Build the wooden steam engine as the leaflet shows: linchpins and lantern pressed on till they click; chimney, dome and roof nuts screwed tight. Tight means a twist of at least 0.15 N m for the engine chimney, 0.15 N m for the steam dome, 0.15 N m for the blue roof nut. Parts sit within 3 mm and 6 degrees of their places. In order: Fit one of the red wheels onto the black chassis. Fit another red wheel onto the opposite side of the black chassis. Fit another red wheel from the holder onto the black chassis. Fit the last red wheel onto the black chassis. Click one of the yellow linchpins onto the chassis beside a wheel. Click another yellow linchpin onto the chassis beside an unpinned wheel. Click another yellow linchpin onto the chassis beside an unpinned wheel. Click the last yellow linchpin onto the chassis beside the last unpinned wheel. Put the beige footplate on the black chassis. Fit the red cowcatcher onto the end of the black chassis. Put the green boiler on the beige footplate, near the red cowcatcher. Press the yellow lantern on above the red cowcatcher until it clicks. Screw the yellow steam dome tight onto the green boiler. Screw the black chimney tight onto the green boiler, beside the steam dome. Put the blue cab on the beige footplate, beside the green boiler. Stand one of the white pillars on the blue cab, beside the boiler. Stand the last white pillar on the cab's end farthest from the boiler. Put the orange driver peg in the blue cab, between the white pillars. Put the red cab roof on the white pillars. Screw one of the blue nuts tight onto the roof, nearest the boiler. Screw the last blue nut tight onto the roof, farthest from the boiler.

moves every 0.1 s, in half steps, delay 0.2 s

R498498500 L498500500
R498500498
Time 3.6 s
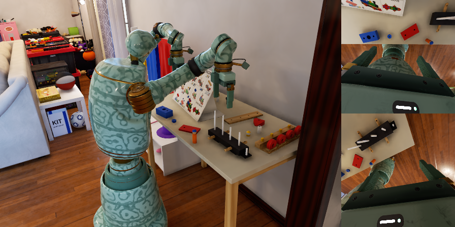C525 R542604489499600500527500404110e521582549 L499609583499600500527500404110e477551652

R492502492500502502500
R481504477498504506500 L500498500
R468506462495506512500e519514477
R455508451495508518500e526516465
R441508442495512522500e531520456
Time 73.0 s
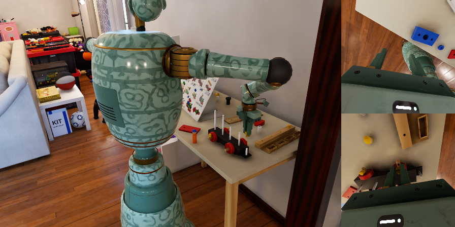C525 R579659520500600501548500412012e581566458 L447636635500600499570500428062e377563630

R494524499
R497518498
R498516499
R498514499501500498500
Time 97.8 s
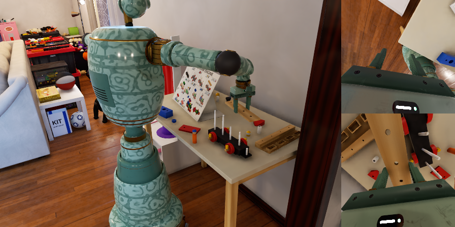C525 R576639540501600500406501466055e545562481 L428636688500600499569500428062e357563684

hold
hold
R501500498
hold
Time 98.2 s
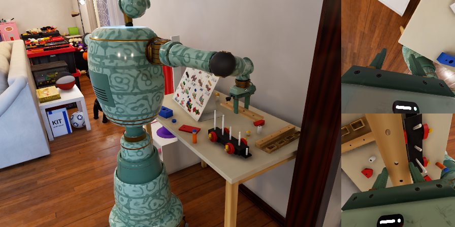C525 R574637535501600499413500452055e539561475 L428636688500600499569500428062e357563684

hold
hold
R477498488
R455500475
R444500468e457502462
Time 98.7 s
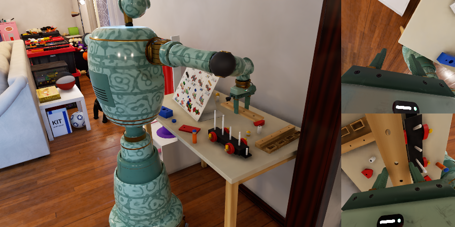C525 R574637535501600499412500452055e539561475 L428636688500600499569500428062e357563684

R443500470e454504465
R448500473
R458502477
R474508484
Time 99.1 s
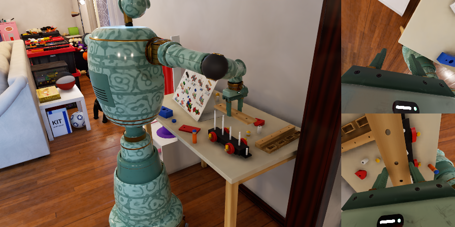C525 R563637529501600499412501452055e530561468 L428636688500600499569500428062e357563684

R491512495
R498514499
R500514500
R500508500
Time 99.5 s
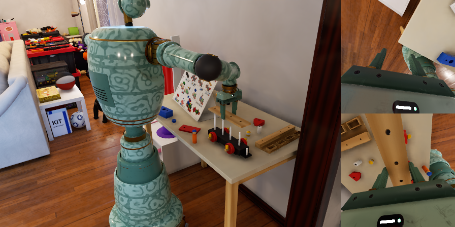C525 R557639525501600499412500452055e526560465 L428636688500600499569500428062e357563684

hold
hold
R500520500
R501538498
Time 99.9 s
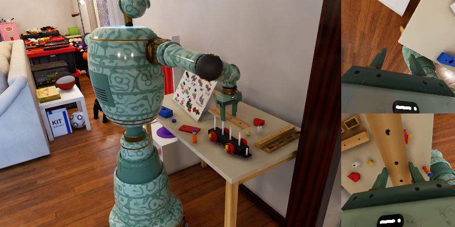C525 R557641526501600499412500452055e526560465 L428636688500600499569500428062e357563684

R501536498
R500526500
R500520500499500497500
R498516499
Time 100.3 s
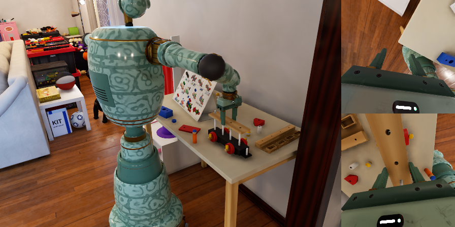C525 R557647526501600499412500452055e529561467 L428636688500600499569500428062e357563684

R501508498
hold
hold
R498526499
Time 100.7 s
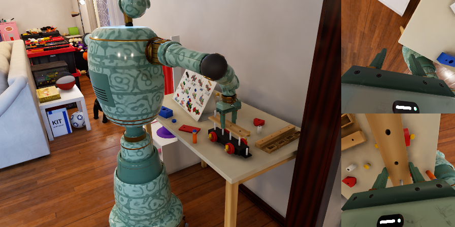C525 R557651526502600499413501452055e531561468 L428636688500600499569500428062e357563684

R498552499
R499562497500502500500
R500560496
R498546496
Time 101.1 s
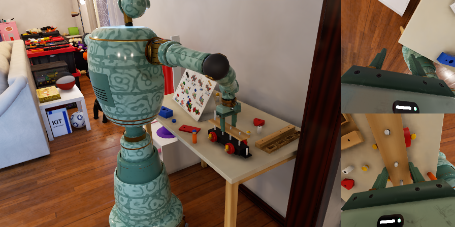C525 R557657525502600499412501452055e534562470 L428636688500600499569500428062e357563684

R497526498
R498512499
R498504499499500502513
hold
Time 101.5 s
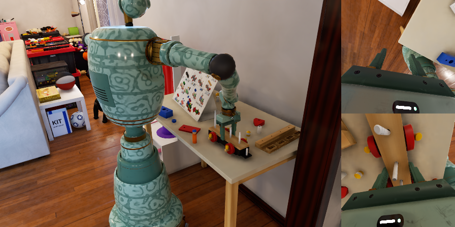C525 R557667525502600499412501452055e539563475 L428636688500600499569500428062e357563684

hold
hold
hold
hold
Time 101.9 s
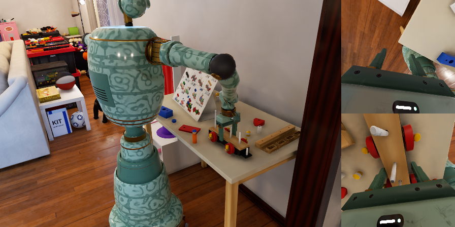C525 R557668525501600499412500452068e539563475 L428636688500600499569500428062e357563684

R502474501
R503442502500502500506
R512418507502510501500
R525410513502516501500
R542424519500524500500
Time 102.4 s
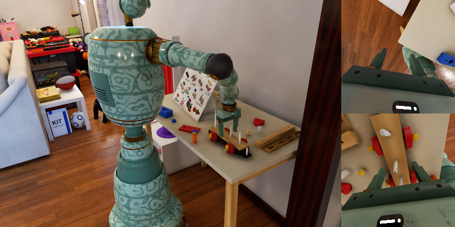C525 R558659525501600499411501454074e536562472 L428636688500600499569500428062e357563684

R557450525499530502500
R572478539499538502500
R580500553500544500500
R581516566501550498500
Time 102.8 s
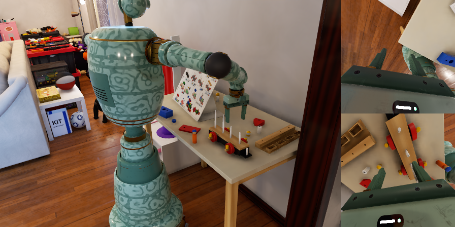C525 R568645530500600500404500473074e535561471 L428636688500600499569500428062e357563684

R580526577501554498500
R577532585501554498500
R574536590499552497500
R571538590499552497500
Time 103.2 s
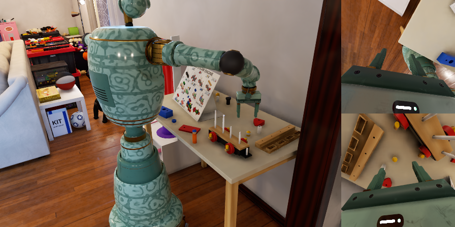C525 R586650546500600500401500512074e550563487 L428636688500600499569500428062e357563684

R571542588501552498500
R568544584501550498500
R563542578499548497500
R549532562499538497500
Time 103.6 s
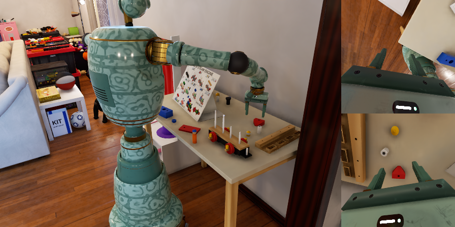C525 R601659565499600500413499550074e561570511 L428636688500600499569500428062e357563684

R533522541501524498500
R516512519502512497500
hold
hold
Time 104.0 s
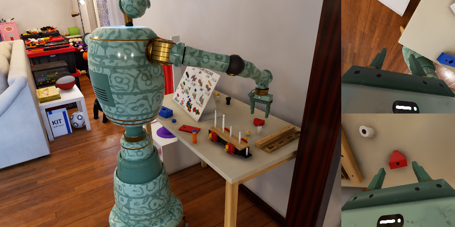C525 R611665578499600500428499570074e562579534 L428636689500600499569500428062e357563684

hold
hold
hold
hold
R501516498500498500500
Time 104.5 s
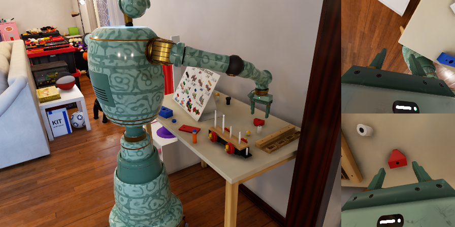C525 R611666578500600500429500570074e562579534 L428636688500600499569500428062e357563684

R501532498500496500500
R500536500
R500532500
R500530500
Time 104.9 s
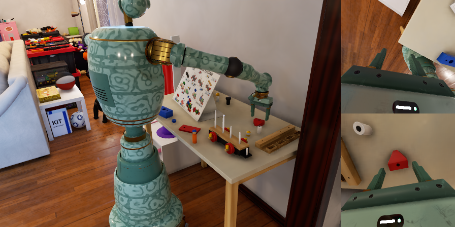C525 R611670578500600500427500569074e561582536 L428636688500600499569500428062e357563684

R500526500
R498516499
hold
hold
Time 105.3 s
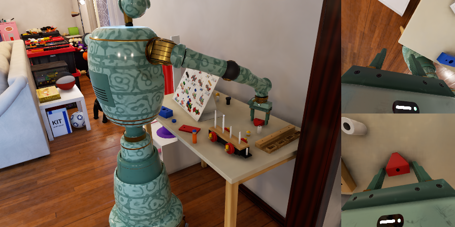C525 R611677578500600500427500569074e559587541 L428636688500600499569500428062e357563684

hold
R500498500500500500460
R500498500500500500460
R500500500500500500460
R500500500500500500490
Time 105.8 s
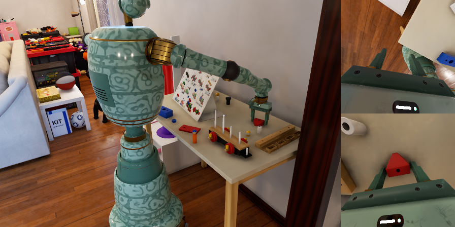C525 R611677578500600500427500569055e559587541 L428636688500600499569500428062e357563684

R498498499500500500490
R498498499500500500490
hold
hold
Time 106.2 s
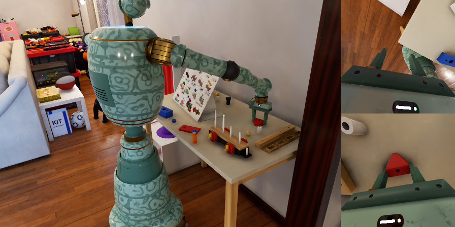C525 R611677578500600500427500569055e559587541 L428636688500600499569500428062e357563684

hold
R500500500
hold
hold
R499472495500498500500
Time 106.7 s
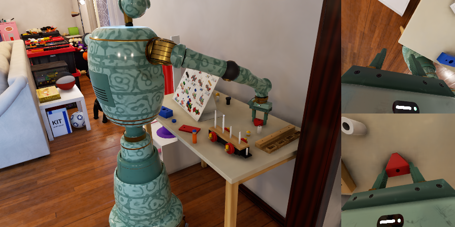C525 R611677578500600500427500569055e559587541 L428636688500600499569500428062e357563684

R495444485500492500500
R485434463500482500500
R476440439499472502500
R468450415499460502500
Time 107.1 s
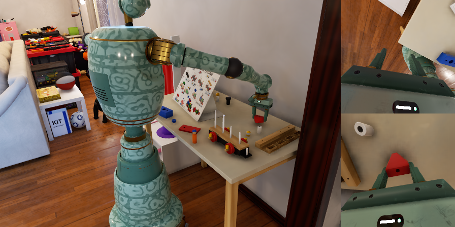C525 R610669575501600500424500565055e561582535 L428636688500600499569500428062e357563684

R459462395499450502500
R455474386501446503500
R452484382501446503500
R452490382499446502500
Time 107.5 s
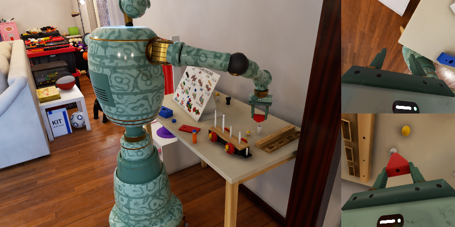C525 R603659556501600500407501538055e560571511 L428636688500600499569500428062e357563684

R451494384499446502500
R451498381499448502500
R450502378499448502500
R453508385499448502500
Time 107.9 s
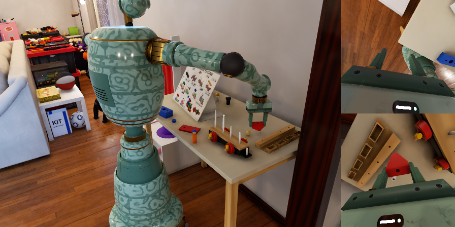C525 R593657530501600500400501497055e550565488 L428636688500600499569500428062e357563684

R456514398499452502500e449484450 Le500498500
R468514422499462502500e461492464
R477512446500474500500
R487508471498486499500
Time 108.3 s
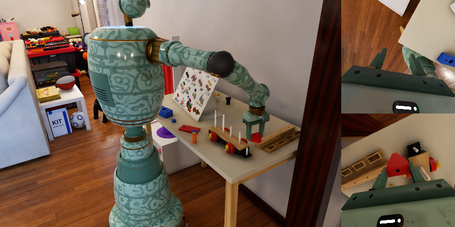C525 R583659506501600500408500460055e538561473 L428636688500600499569500428062e357563684

R495502492
hold
hold
hold
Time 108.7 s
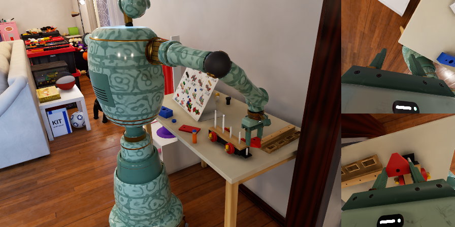C525 R581661501501600499412501452055e534560470 L428636688500600499569500428062e357563684

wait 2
R482500491
R462502482
R460504481502500501500
R469506486
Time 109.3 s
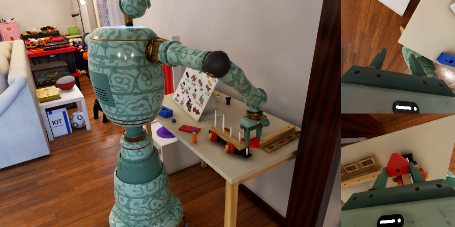C525 R579661500501600499412501452055e533559470 L428636688500600499569500428062e357563684

R484510492
R495512497
R500514500
R500512500
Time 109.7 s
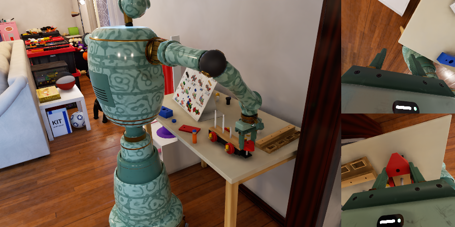C525 R573663497501600500412501452055e529558467 L428636688500600499569500428062e357563684

R500508500
hold
hold
hold
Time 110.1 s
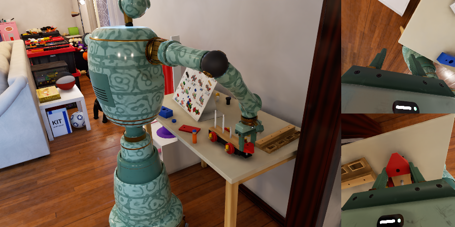C525 R573665498500600500412500452055e531559468 L428636688500600499569500428062e357563684

R498518499
R498536499
R500534500
R500520500
R501508498
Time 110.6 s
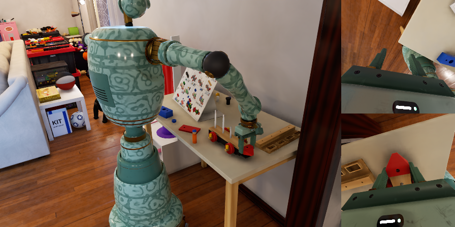C525 R573670497500600500412500452055e534560470 L428636688500600499569500428062e357563684

R498502499498500499513
hold
hold
hold
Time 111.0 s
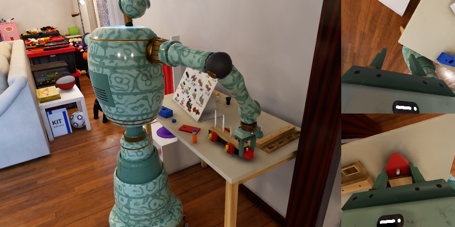C525 R573672497501600500412500452064e535561472 L428636688500600499569500428062e357563684

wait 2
R500472500 L488476512500498500510
R499442502502500501500 L475450525
R494422513e454484467 L466426536
R490414529e459484475 L464410544
